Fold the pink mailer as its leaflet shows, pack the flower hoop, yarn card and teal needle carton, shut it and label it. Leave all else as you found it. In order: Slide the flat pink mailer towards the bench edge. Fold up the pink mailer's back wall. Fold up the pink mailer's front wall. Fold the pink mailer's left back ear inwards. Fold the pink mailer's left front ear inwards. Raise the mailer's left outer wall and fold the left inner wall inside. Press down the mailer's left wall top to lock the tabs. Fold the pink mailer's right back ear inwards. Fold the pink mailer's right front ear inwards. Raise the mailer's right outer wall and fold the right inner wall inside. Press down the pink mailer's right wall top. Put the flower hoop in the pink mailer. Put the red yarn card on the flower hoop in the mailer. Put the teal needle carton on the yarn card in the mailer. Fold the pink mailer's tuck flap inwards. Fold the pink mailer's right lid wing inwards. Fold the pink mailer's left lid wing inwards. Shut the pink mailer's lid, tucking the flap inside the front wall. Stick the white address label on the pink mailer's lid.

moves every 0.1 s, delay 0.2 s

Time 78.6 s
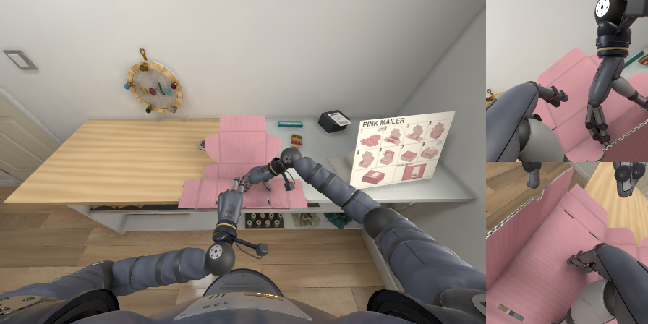C550 R511654344498600501400498497096t515488623i521604625m503611623r487608621l472605602e588607289 L490626324508576565490565425090t515505624i524400626m506400625r490460566l479461560e405623262 E500550

L493496510488500510500m500503500e506496519
L494502511487499512500t500497500i499500500m500502500l500500499e509496521
L494504511486499512500t499500500i500501500m500502500e512496521
L494504511485499512500
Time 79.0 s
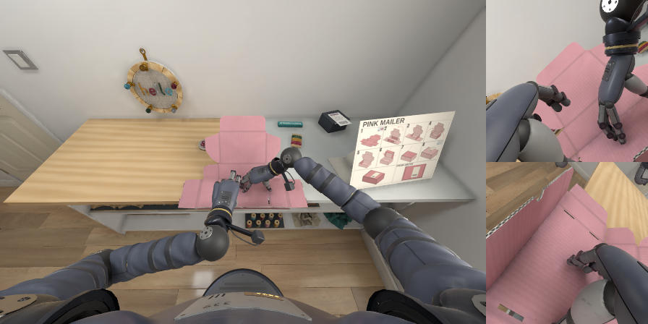C550 R511654344498600501400498497096t515488623i521604625m503611623r487608621l472605602e588607289 L487625326497585552482551416081t515500624i524404625m506405625r490460566l479461560e407621269 E500550

L494505512486500512500t500501500
L494505512486500511500
L494505511486499511500
L494505512486499512500
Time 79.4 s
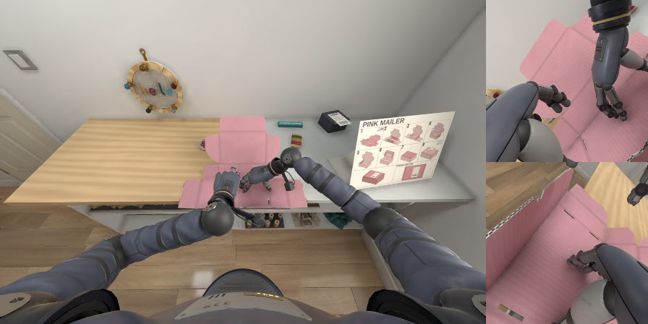C550 R511654344498600501400498497096t515488623i521604625m503611623r487608621l472605602e588607289 L483627330481593532476528407080t515501624i524406625m506406625r490460566l479461559e413620278 E500550

L495505512486499512500
L494506512486500511500
L492506511487502509500
L489506510490505506500
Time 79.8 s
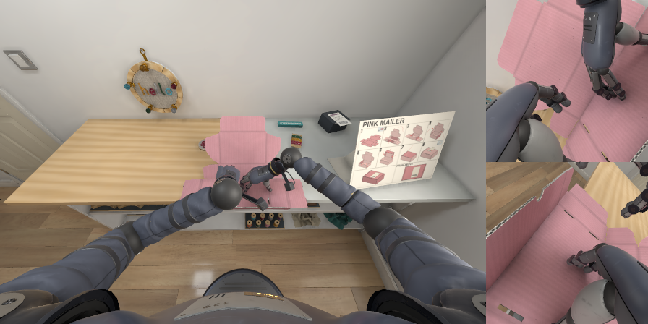C550 R511654344498600501400498497096t515488623i521604625m503611623r487608621l472605602e588607289 L480629334464593512474502404080t515501624i524406625m506406625r490460566l479461559e419617286 E500550

L486505508493510501500
L481506507496515496500
L479506506497517493500
L479506506497517493500
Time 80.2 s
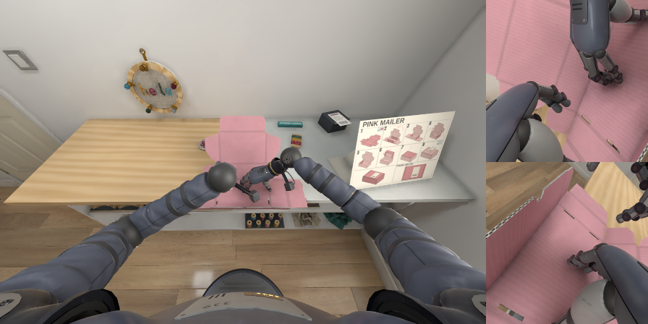C550 R511654344498600501400498497096t515488623i521604625m503611623r487608621l472605602e588607289 L474631336463593507460491409080t515501624i524406625m506406625r490460566l479461559e412615285 E500550

L480506506497517493500e460487485
L480506506497516493500e462484484
L480506507497516493500
L480506507497517493500
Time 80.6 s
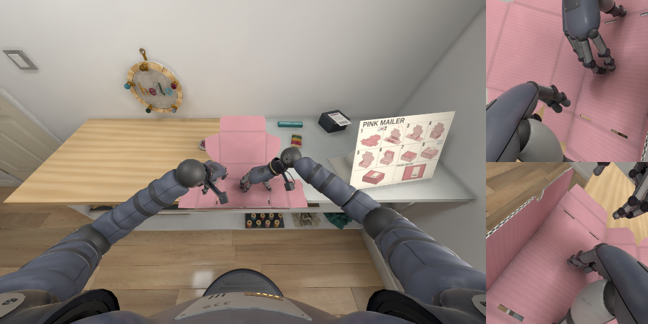C550 R511654344498600501400498497096t515488623i521604625m503611623r487608621l472605602e588607289 L465634339475596511437492423080t515501624i524406625m506406625r490460566l479461559e395609278 E500550

L479507506497517493500
L479506507497516493500
L480506507497516493500
L480506507497517493500
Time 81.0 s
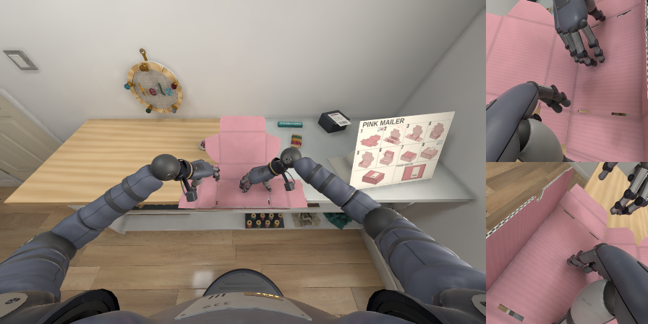C550 R511655344498600501400498498096t515488623i521604625m503611623r487608621l472605602e588607289 L455636341490599511417498444080t515501624i524406625m506406625r490460566l479461559e383602272 E500550

L480506507497517493500
L480506507496517493500
L480507507496517493500
L480507508497517493500
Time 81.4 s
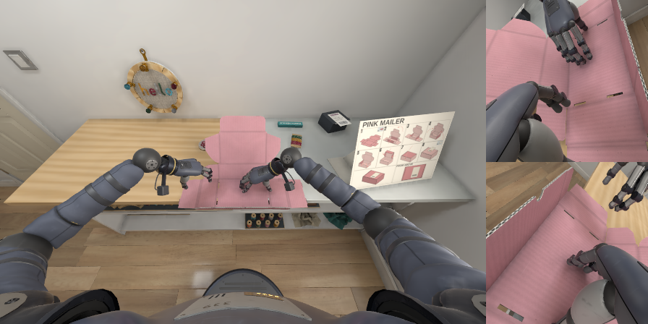C550 R511655344498600501400498497096t515488623i521604625m503611623r487608621l472605602e588607289 L447639344503600507406505467080t515501624i524406625m506406625r490460566l479461559e377596270 E500550

L480507508497517494500
L481507510497516494500
L483512524498510498500
L483519540499503503500
